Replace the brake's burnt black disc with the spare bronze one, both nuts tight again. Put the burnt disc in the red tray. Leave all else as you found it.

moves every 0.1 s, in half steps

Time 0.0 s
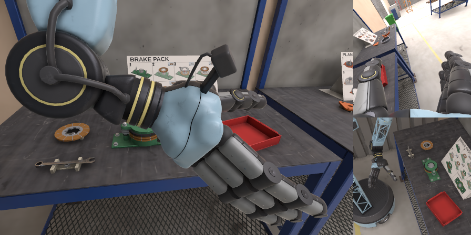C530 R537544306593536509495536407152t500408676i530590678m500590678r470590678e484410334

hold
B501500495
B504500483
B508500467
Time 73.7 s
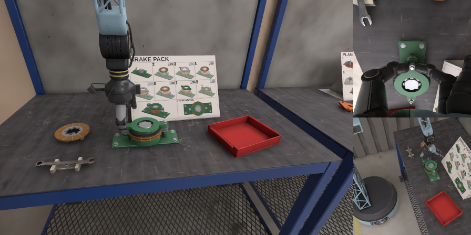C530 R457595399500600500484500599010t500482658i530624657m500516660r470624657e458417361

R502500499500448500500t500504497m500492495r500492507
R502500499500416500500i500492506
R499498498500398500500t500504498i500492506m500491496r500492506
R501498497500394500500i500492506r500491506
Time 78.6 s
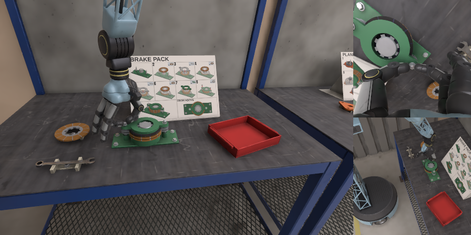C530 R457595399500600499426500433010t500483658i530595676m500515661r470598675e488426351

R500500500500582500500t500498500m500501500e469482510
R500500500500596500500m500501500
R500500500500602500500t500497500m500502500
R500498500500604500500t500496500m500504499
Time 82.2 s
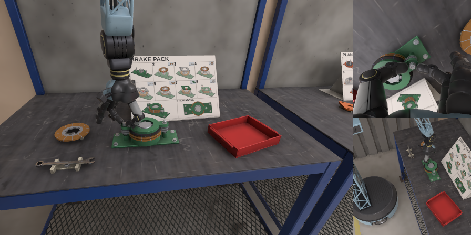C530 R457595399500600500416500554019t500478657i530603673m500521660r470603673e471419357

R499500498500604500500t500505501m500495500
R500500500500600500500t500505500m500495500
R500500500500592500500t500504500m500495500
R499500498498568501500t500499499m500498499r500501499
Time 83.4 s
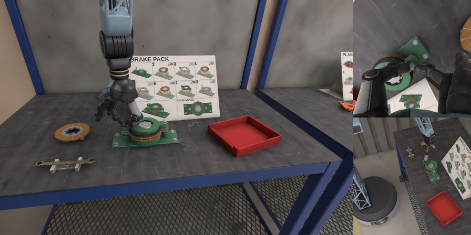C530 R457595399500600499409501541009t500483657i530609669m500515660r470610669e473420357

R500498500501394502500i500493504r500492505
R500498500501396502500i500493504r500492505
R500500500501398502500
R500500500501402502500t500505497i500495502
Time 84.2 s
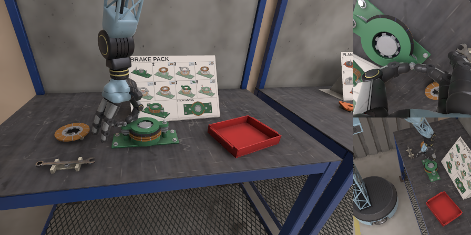C530 R457595399500600499433500426009t500483658i530596675m500515660r470599675e490427351

hold
hold
R500498500500518500500t500505498m500492496
R500498500500538500500t500502499m500496498
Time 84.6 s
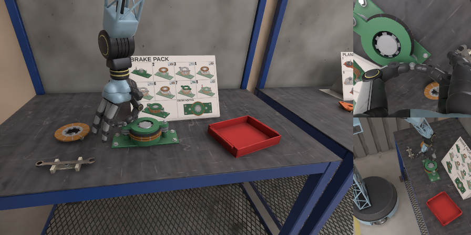C530 R457595399500600500431500428009t500483658i530595676m500515660r470599675e490427350

R500498500500562500500t500499500m500500501
R500498500500582500500m500501500e468486513
R500500500499596498500
R500502500497600499500t500498500m500501499
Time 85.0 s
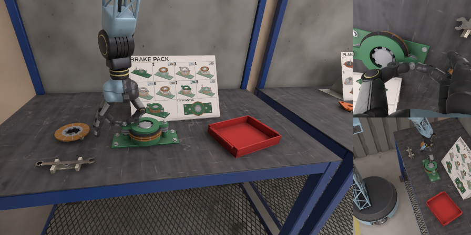C530 R457595399500600500404500473011t500482658i530595676m500517661r470599675e483423353

R500500500498602501500t500497500m500502499
R500500500500604500500t500495500m500503500
R499500498500604500500t500497500m500503500
R497500499499604498500t500501500i500524485m500499500r500518488
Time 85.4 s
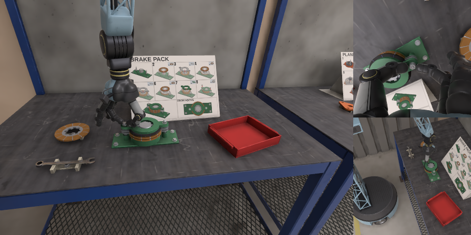C530 R457595399500600500411500545018t500478658i530595676m500519660r470599675e473420357

R499500498499604498500t500506500i500530481m500495500r500526482
R500498500500604500500
R501500497500598500500t500505500m500495500
R500500500500588500500t500499500i500502498m500498499
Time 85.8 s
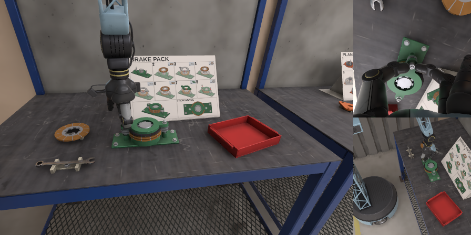C530 R457595399500600500463500593010t500483658i530624657m500516661r470623659e463417359

Rt500500499i500499501m500495497r500500499
R500500500500498500500t500503497i500494505m500492495r500496503
R502500499500448500500t500504497i500493506m500492496r500492506e530504492
R502498499500416500500t500505497i500493506m500492496r500493505
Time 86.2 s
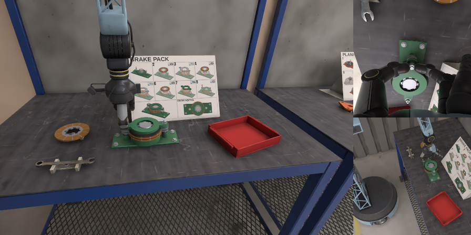C530 R457595399500600500477500597009t500482657i530621660m500515660r470617664e462418360

R502498499500398500500t500503499i500492506m500495498r500496503
R502498499500394500500t500502499m500496498r500503498
R502498499500394500500i500497502r500506496
R502498499500394500500i500498501r500506495
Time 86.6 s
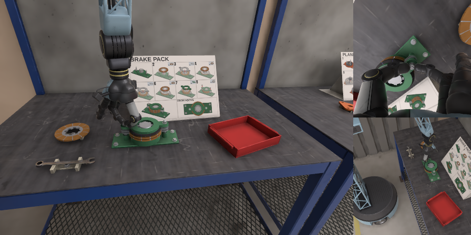C530 R457595399500600500414500552009t500483658i530612667m500515660r470611668e472419357

R502498499500394500500
R500498500500394500500
R500498500500396500500i500498501r500505496
R502498499501398502500e559526478
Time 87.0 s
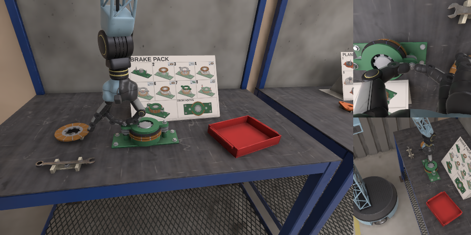C530 R457595399500600500402500479009t500483658i530610668m500515660r470609669e482423354

R503498501501404502500
R503498501500412500500m500496498
R501498502500448500500t500501499m500498499r500502498
R500498500500496500500t500499500m500499500r500500501
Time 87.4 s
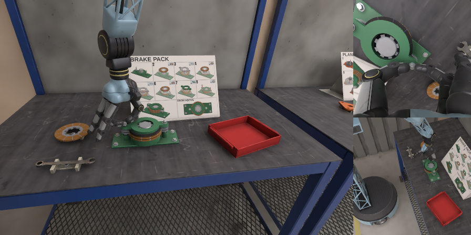C530 R457595399500600499429500429009t500483658i530609669m500515660r470610669e490427350

R500498500500544500500m500501500
R500498500500576500500t500499500e472484511
R498500501500594500500t500498500m500501499r500500501
R500502500500600500500t500497500m500501499r500498502
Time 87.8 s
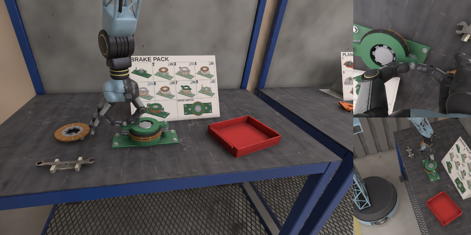C530 R457595399500600500406500467012t500482658i530609669m500517660r470610669e485424352

R498500501500600500500t500496500m500503500r500499501
R500500500500602500500m500503500r500501499
R499500498499604498500i500503498r500504497e453484515
R501500497497606499500i500509494m500501500r500508494
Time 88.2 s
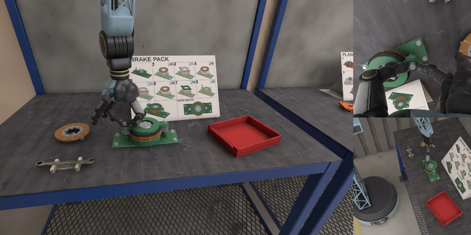C530 R457595399500600500407500538018t500478658i530609668m500520660r470608670e475420356

R500498500498606501500t500504500i500515488m500497500r500516487
R500498500500606500500t500505500m500495500r500515488
R499500498500600500500i500507494m500495500
R497500499499592498500t500504500m500495500
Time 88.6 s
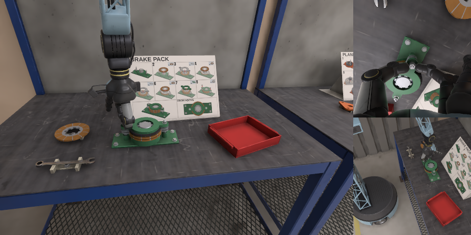C530 R457595399500600500457500590011t500482657i530624657m500517660r470622659e466418359

R500500500500566500500t500499500m500499499
R500500500500518500500t500500499i500498502m500496498r500499500
R502500499500468500500t500503497i500494505m500494496r500495504
R502500499500428500500i500493506m500492496r500493506
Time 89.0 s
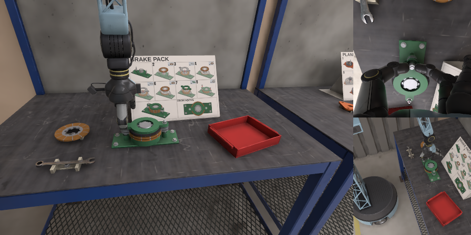C530 R457595399500600500475500597010t500482657i530622659m500515660r470622659e463418359

R499500498500404500500i500492506r500492506
R499498498500394500500t500504499i500492506m500491496r500492506
R499498498500394500500i500492506r500492506
R499500498501394502500i500492505r500492505
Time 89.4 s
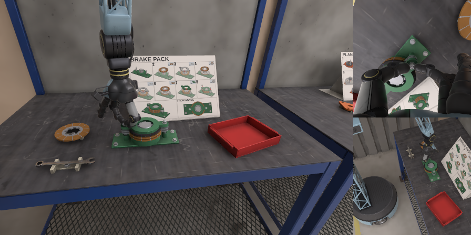C530 R457595399500600499424501565009t500483657i530614665m500515660r470614666e471419357

R499500498501394502500t500505498i500492505r500492505
R500500500501394502500i500492505r500492505
R500500500500396500500i500492505m500491495r500492505e555520480
R502500499500400500500i500492504r500493504
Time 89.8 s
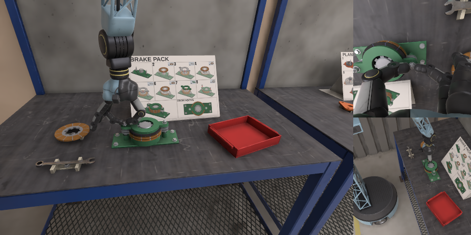C530 R457595399500600499401500486008t500483657i530603672m500515660r470603673e482423353

R502500499501406502500i500493503r500496502
R502500499501412502500
R502500499501424502500i500497502r500498501
R502500499500454500500
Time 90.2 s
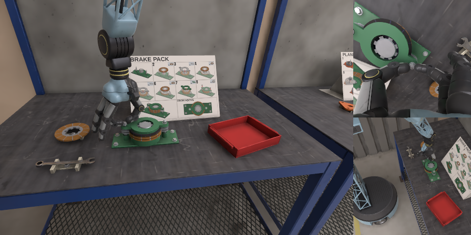C530 R457595399500600500428500431008t500483657i530596675m500515660r470599675e490427350

hold
R502500499500498500500
Re509502495
hold
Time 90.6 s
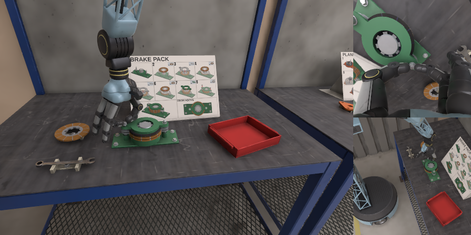C530 R457595399500600500434500425008t500483657i530595677m500515660r470597676e491427350

hold
R502500499500506500500t500504498r500499500
R500500500500518500500t500502499m500496498
R500500500500536500500t500499500m500499500r500501500
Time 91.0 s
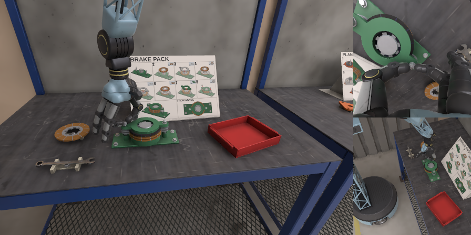C530 R457595399500600500431500428009t500483657i530595677m500515660r470596676e491427350

R500500500500562500500m500501500r500501500
R500500500500584500500t500499500
R498500501500596500500t500499500m500501500e464482513
R499500498500600500500t500498500m500502500
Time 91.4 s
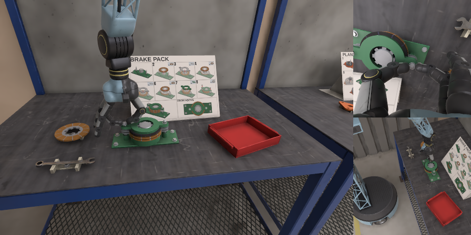C530 R457595399500600500404500473011t500482657i530595677m500517661r470598676e484424353

R501500497498602501500t500496500m500504500
R500498500498604501500t500495500
R498500501500606500500t500498500i500507496r500506497
R498500501500606500500t500501500i500529481m500499499r500525483
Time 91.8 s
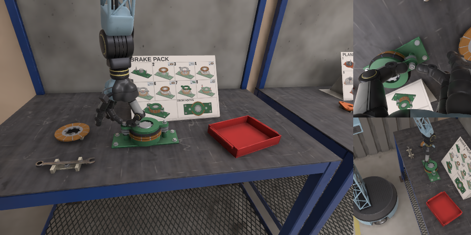C530 R457595399500600500411500545019t500478657i530596676m500520661r470599675e475420356

R497500499500604500500t500506500i500528481m500494499r500526482
R502500499499604498500
R499500498499598498500i500507494m500495500
R500500500500588500500t500499500m500499499
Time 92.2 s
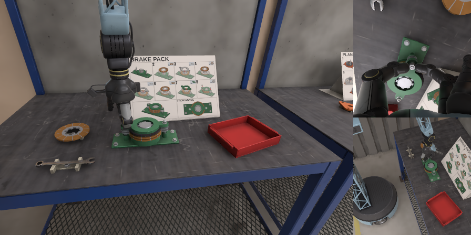C530 R457595399500600500464500593011t500482658i530624658m500516660r470624658e464418359

Rt500500499i500498502m500496498r500499501
R502500499500498500500t500502498i500493506m500493496r500495505
R500500500500448500500t500504498i500493506m500492496r500491508
R499498498500416500500t500505498i500492506m500492496r500492507
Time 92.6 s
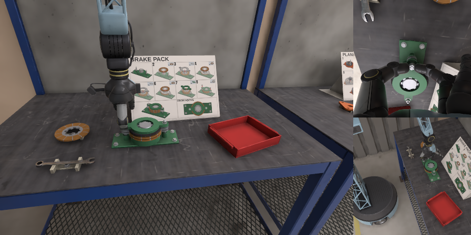C530 R457595399500600500471500596009t500482657i530619662m500515659r470619662e463417359

R500498500500398500500i500492506r500492506e554510486
R500498500500394500500i500492506m500492496r500492506
R500498500500394500500i500492505m500491496
R500500500500394500500t500505498i500492505r500498501
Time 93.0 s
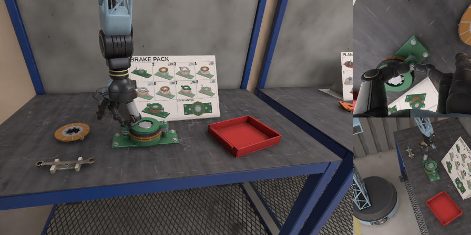C530 R457595399500600500420500559009t500482657i530611668m500514660r470609670e473420357

R500500500501394502500i500492505
R500498500501396502500i500492505
R501498502501398502500t500506498i500493504r500497502
R501500502500402500500i500496502r500495503e551522481
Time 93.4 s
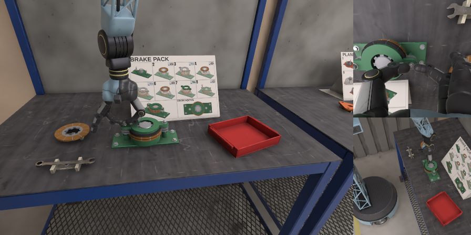C530 R457595399500600500402500480007t500483658i530600674m500514660r470607671e483423353

R501498502500406500500
R501500502500412500500
R499500503501444502500t500502499m500495498r500501500
R498500501500492500500t500499500m500499500r500502499
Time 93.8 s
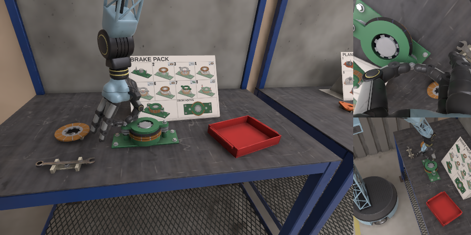C530 R457595399500600499428500431007t500484658i530598675m500514660r470603673e491427350

R498500501500540500500m500500499e489492504
R498500501500574500500t500499500m500501500
R500500500500592500500t500499500
R500500500500598500500t500498500m500501500
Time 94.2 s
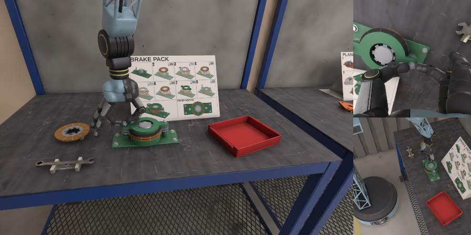C530 R457595399500600500406500465011t500482658i530598675m500516661r470605672e486424352

R499500498500600500500t500495500m500504500e455482518
R499500498499604498500t500495499m500504499
R499500498497606499500
R500500500498606501500t500499500i500512493m500501500r500509494
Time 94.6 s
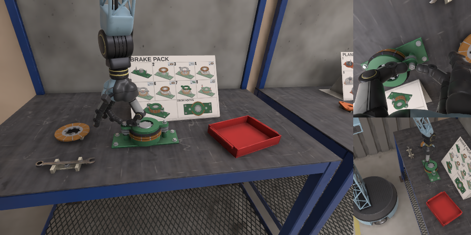C530 R457595399500600500407500536019t500477657i530598675m500520660r470605672e476421356

R500500500500604500500t500504500i500526482m500497500r500520485
R502500499500604500500t500506500i500524483m500495500
R499500498499602498500t500505500m500495500
R499500498499594498500t500504500m500495500
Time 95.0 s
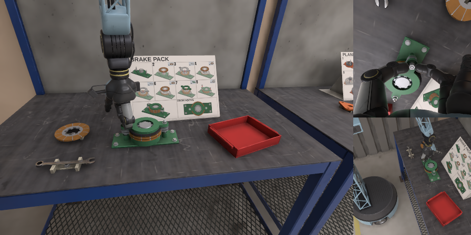C530 R457595399500600500456500590012t500481657i530623658m500516660r470623659e466418359

R500500500500570500500t500498500m500499499
R500500500500524500500t500500499i500498501m500497498r500500499
R502500499500474500500t500501498i500495504m500496497r500497502
R502500499500430500500t500503499i500493506m500494498r500495504
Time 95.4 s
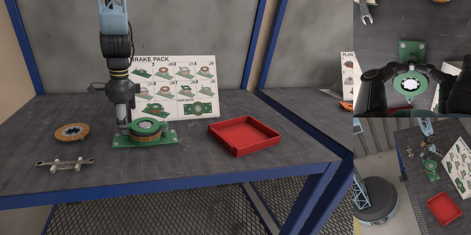C530 R457595399500600500477500597010t500481657i530622659m500515659r470620662e463417359

R502498499500404500500t500503499i500492506m500494498r500496503e549508486
R499498498500394500500t500504499i500492506m500493497r500497502
R499498498500394500500t500505498i500492506m500492496r500497502
R500500500500394500500i500492505m500491496r500498501
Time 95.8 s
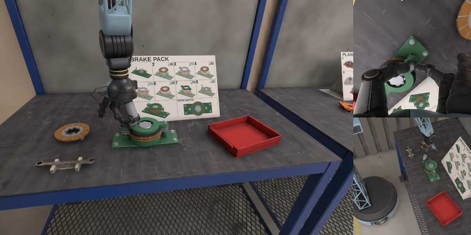C530 R457595399500600500419500559008t500482657i530613666m500514660r470609669e472419357

R502498499501396502500i500492505
R502498499501398502500t500504498i500492505m500494497e560522480
R503500501500400500500t500503499i500494504m500495498r500506496
R501500502500402500500i500499500r500509494
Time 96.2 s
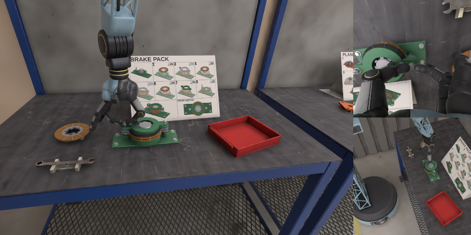C530 R457595399500600500400500490008t500483658i530603672m500514660r470605672e483423353

R501500502500404500500i500503498r500510493
R501500502501410502500i500505497e541522484
R501500502501418502500
R501500502500448500500i500503498r500505496
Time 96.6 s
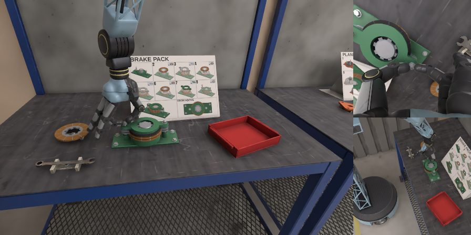C530 R457595399500600499426499432008t500483658i530607670m500514660r470611668e492427350

R499500503502478499500
hold
hold
R500500500500518500500t500502499m500495498r500504497e500500500
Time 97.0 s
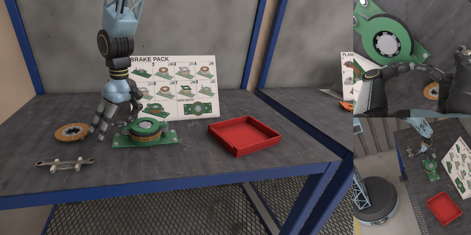C530 R457595399500600500434500425008t500483658i530608669m500515660r470611668e492427350

R500500500500538500500t500501499m500498499r500502499
R500500500500566500500t500499500m500501500r500500501
R500500500500586500500
R500500500500596500500t500499500m500501500
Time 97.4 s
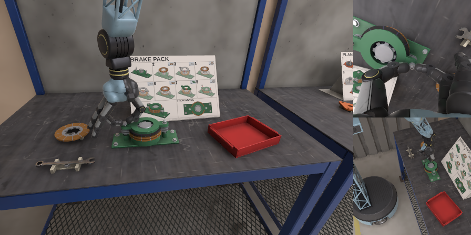C530 R457595399500600500410500457011t500482658i530609669m500516661r470611668e488425351

R500500500498600501500t500498500m500501500
R500500500498602501500t500497500m500502500e456482516
R500500500500604500500t500495500m500504500e454484517
R497500499499604498500t500497500m500503499
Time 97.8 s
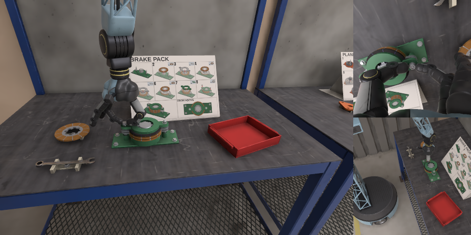C530 R457595399500600500404500527016t500479658i530609669m500519661r470611668e479421355

R497500499500604500500t500502500i500516488m500499499r500509493
R500500500500604500500t500506500m500495500r500514489
R502500499500604500500t500506500m500495500
R499500498498598501500t500505500m500495500
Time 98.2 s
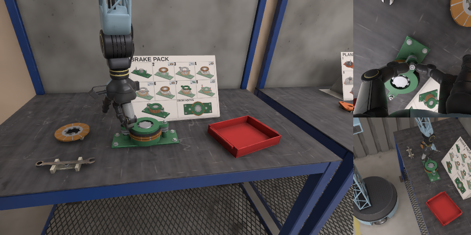C530 R457595399500600500448500585012t500482658i530623658m500517661r470622659e468418358

R499500498497588499500t500500499m500498498
Rt500501498i500497502m500495497r500500499
R500500500500498500500t500502497i500493506m500492495r500496503
R499500498500448500500t500503498i500492506m500492496r500492506
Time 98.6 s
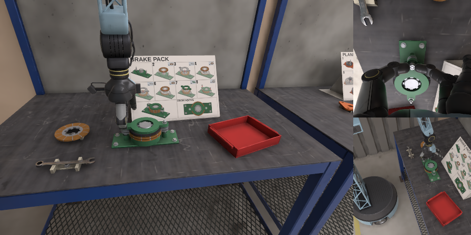C530 R457595399500600500481500598009t500483657i530621660m500515659r470619662e464417359

R501498497500416500500t500504498i500492506m500492497r500493505
R501498497500398500500i500492506r500496503
R501498497501394502500t500504498i500492505r500499500e559514483
R502498499501392502500t500505498i500492505m500492496r500501499
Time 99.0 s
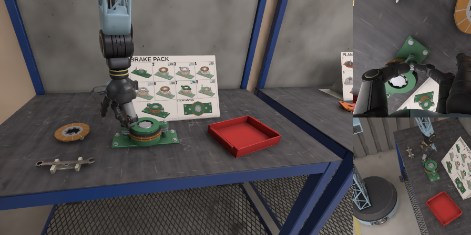C530 R457595399500600499426500567008t500483657i530611667m500514660r470607671e472419357

R502498499501394502500i500492505r500501499
R500500500502396499500i500492505e554518481
R500500500502398499500i500492504
R500500500500400500500i500491504m500492496
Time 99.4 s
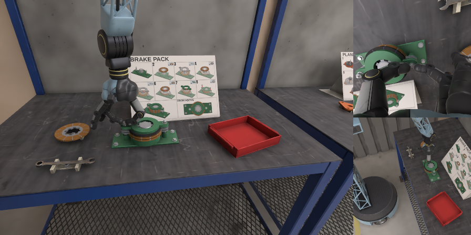C530 R457595399500600500400500499007t500484657i530601673m500514660r470603673e483423353

R501500502500402500500
R501500502501406502500
R500500500501412502500
R500500500500432500500
